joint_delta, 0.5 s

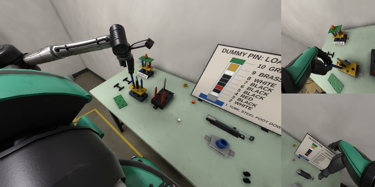R joints 122 25 -78 72 -100 95 -134, 564 -88 1314, 0 0 -100, 100 0 0, 96, tips 15 -12 123, 21 106 124, 4 106 125, -13 107 122, -28 104 102. L joints 83 93 -71 135 58 -91 84, 397 375 1050, 0 0 -100, -73 -68 -1, 1, tips 16 -38 124, 24 -54 125, 7 -56 126, -10 -43 56, -22 -42 51. Torso joints 286. Base. Head 39 43. Camera 100 52 1341, 51 45 -73, 62 -78 -5

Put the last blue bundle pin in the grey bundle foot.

R500500500501500500500500 L496485500506470470500499t498483494i498507498m499512494r500500500l501501500 B500500500
